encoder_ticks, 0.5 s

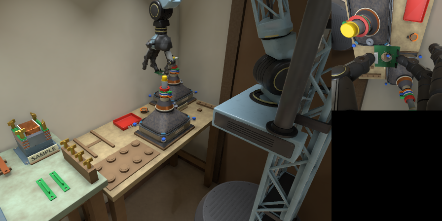R joints -50 16 -41 118 13 49 -4, 578 130 317, 3 0 -100, 99 10 3, 46, tips 0 -37 176, 30 95 177, 0 33 178, -30 96 176. Torso joints 478. Camera -208 834 646, 64 -60 -48, -69 -73 -1
1478,2227,1582,3395,2198,2602,2002,46,0,-37,176,30,95,177,0,33,178,-30,96,176,478

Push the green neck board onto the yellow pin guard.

1368,2106,1592,3437,2084,2651,2186,32,0,-25,173,30,94,177,0,16,173,-30,96,176,478
